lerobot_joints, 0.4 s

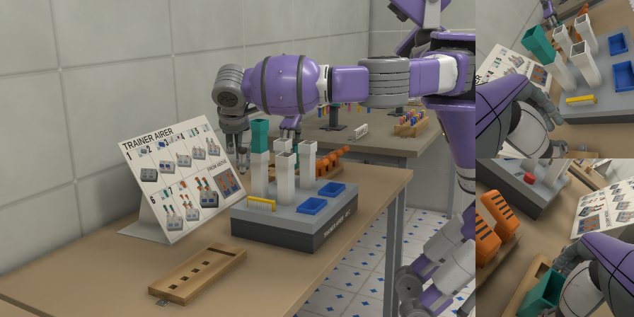R joints 68 64 -45 83 104 -69 -67, 495 -330 105, 1 0 -100, 34 94 0, 46, tips 15 16 124, 24 77 125, 7 77 126, -10 40 66. L joints 122 63 -96 66 129 -81 -80, 531 366 243, 0 0 -100, -19 98 0, 20, tips 15 -29 124, 23 -64 126, 6 -64 125, -10 -40 66. Torso joints 410. Base. Camera 299 1413 563, 22 -94 -27, -98 -22 -4
{"right_j1.pos": 68.3, "right_j2.pos": 63.9, "right_j3.pos": -44.6, "right_j4.pos": 83.0, "right_j5.pos": 104.2, "right_j6.pos": -68.8, "right_j7.pos": -66.5, "right_grip.pos": 48, "right_thumb_x.pos": 15.2, "right_thumb_y.pos": 16.1, "right_thumb_z.pos": 124.4, "right_index_x.pos": 24.2, "right_index_y.pos": 77.1, "right_index_z.pos": 125.4, "right_middle_x.pos": 6.7, "right_middle_y.pos": 76.9, "right_middle_z.pos": 125.6, "right_ring_x.pos": -9.9, "right_ring_y.pos": 40.1, "right_ring_z.pos": 66.1, "left_j1.pos": 122.4, "left_j2.pos": 63.0, "left_j3.pos": -96.1, "left_j4.pos": 66.2, "left_j5.pos": 129.0, "left_j6.pos": -80.8, "left_j7.pos": -79.6, "left_grip.pos": 21, "left_thumb_x.pos": 15.0, "left_thumb_y.pos": -29.2, "left_thumb_z.pos": 124.3, "left_index_x.pos": 23.4, "left_index_y.pos": -64.4, "left_index_z.pos": 125.5, "left_middle_x.pos": 6.4, "left_middle_y.pos": -64.2, "left_middle_z.pos": 124.9, "left_ring_x.pos": -9.9, "left_ring_y.pos": -39.8, "left_ring_z.pos": 66.1, "t1.pos": 409.9, "forward.pos": 0.0, "left.pos": 0.0, "turn_left.pos": 0.0}

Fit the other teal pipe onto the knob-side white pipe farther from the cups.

{"right_j1.pos": 68.3, "right_j2.pos": 63.9, "right_j3.pos": -44.6, "right_j4.pos": 83.0, "right_j5.pos": 104.2, "right_j6.pos": -68.8, "right_j7.pos": -66.5, "right_grip.pos": 29, "right_thumb_x.pos": 16.1, "right_thumb_y.pos": 33.6, "right_thumb_z.pos": 121.6, "right_index_x.pos": 23.2, "right_index_y.pos": 68.9, "right_index_z.pos": 124.6, "right_middle_x.pos": 5.7, "right_middle_y.pos": 68.1, "right_middle_z.pos": 123.9, "right_ring_x.pos": -9.9, "right_ring_y.pos": 40.1, "right_ring_z.pos": 63.1, "left_j1.pos": 122.4, "left_j2.pos": 63.0, "left_j3.pos": -96.1, "left_j4.pos": 66.2, "left_j5.pos": 129.0, "left_j6.pos": -80.8, "left_j7.pos": -79.6, "left_grip.pos": 21, "left_thumb_x.pos": 15.2, "left_thumb_y.pos": -29.1, "left_thumb_z.pos": 124.3, "left_index_x.pos": 23.4, "left_index_y.pos": -64.4, "left_index_z.pos": 125.6, "left_middle_x.pos": 6.4, "left_middle_y.pos": -64.8, "left_middle_z.pos": 125.7, "left_ring_x.pos": -9.7, "left_ring_y.pos": -40.1, "left_ring_z.pos": 65.7, "t1.pos": 409.9, "forward.pos": 0.0, "left.pos": 0.1, "turn_left.pos": 0.0}
